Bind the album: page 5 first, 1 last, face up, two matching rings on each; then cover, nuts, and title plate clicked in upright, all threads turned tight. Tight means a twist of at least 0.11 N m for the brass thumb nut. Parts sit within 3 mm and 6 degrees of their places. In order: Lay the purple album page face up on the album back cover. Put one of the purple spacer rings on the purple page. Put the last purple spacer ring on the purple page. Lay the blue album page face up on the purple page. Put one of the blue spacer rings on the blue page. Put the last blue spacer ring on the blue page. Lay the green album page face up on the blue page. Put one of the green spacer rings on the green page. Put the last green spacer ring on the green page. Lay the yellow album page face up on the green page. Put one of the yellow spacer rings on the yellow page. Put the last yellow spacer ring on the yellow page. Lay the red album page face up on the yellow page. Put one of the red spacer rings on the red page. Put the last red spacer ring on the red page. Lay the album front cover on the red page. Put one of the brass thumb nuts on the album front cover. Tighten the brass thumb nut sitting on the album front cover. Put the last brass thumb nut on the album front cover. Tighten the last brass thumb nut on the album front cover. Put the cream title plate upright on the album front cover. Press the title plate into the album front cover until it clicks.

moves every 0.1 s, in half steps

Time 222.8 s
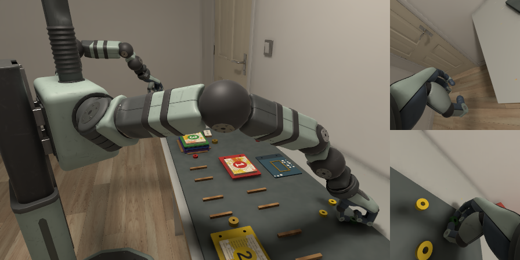C523 R594617367500600500599500488007t515525590i515552591m505537560r492534552e511534352 L447585565500600500431500428017t514481590i514440591m506464563r492466556e364523533

R469466531t500505499r500500498
R453464549m500500497r500500498e484474487
R440468565500496500500t500506498i501493498r500500498e486476488
R431478576500492500500
R426484582500488500500i501493497m500500498r500500498
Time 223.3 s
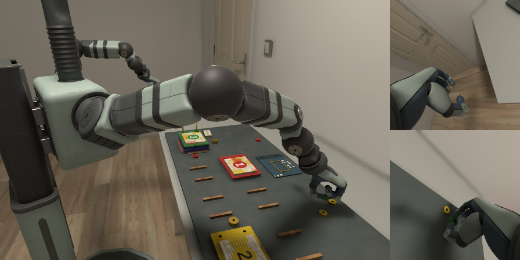C523 R583610381500600500600500491007t515525590i515551592m505537556r492534550e507528349 L447585565500600500431500428017t514481590i514440591m506464563r492466556e364522533

R425486584500484500500
R425486584500484500500
R425486584499484502500m500500498r500501499
R425486584501484503500
R425488584502482501500e503476536
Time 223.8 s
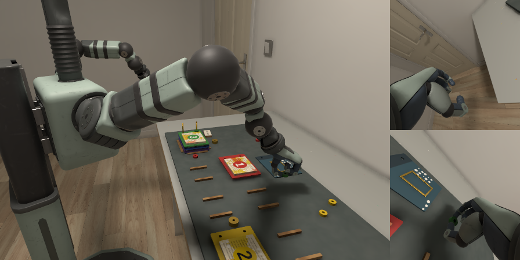C523 R562606405500600500600500506007t515525590i515551592m505537554r492535548e506520354 L447585565500600500431500428017t514481590i514440591m506464563r492466556e365523533

R424488582500482500500m500501499r500501499e504476543
R424488582500484500500e504472555
R426486582500484500500
R425486584501484503500
R425486584499484502500
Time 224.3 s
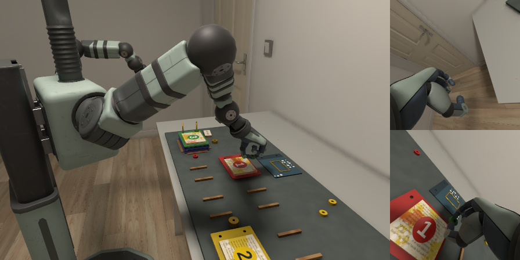C523 R542603427500600500598500521007t515525590i515551592m505538553r492536547e506513368 L447585565500600500431500428017t514481590i514440591m506464563r492466556e365523533

R426486582500484500500
R426488582500484500500
R426488582502484501500e486480576
R426486582502482501500e481484576
R427486581500482500500e476484578
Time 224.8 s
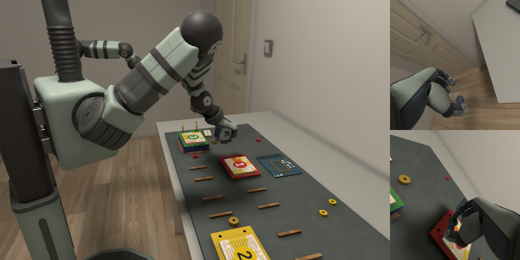C523 R523600449500600500593500536007t515525590i515551592m505538553r492536547e502506389 L446585565500600500431500428017t514481590i514440591m506464563r492466556e364523533

R427486581500484500500e470484580
R426488582500484500500e467490578
R424488582502484501500
R426486582502484501500
R427486581502482501500
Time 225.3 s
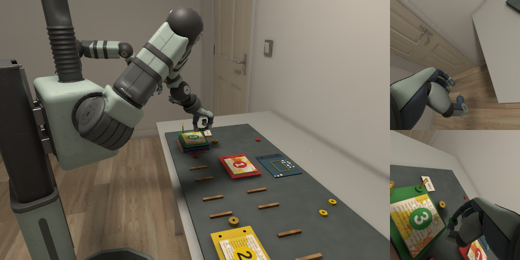C523 R504597471500600500587500549007t515525590i515551592m505538553r492536547e492502409 L446585565500600500431500428017t514481590i514440591m506464563r492466556e364523533

R428486579500484500500
R431488576500490500500
R437490570500494500500
R448496554
R464498537
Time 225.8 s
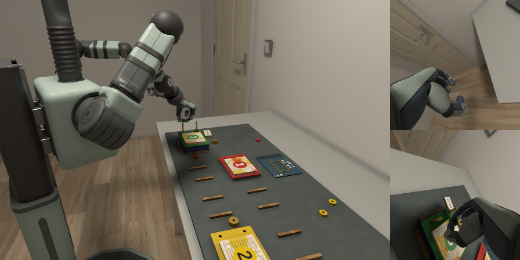C523 R488595489500600500583500555007t515525590i515551592m505538553r492536547e480503425 L446585565500600500431500428017t514481590i514440591m506464563r492466556e365523533

R482500517
hold
hold
hold
R495504502
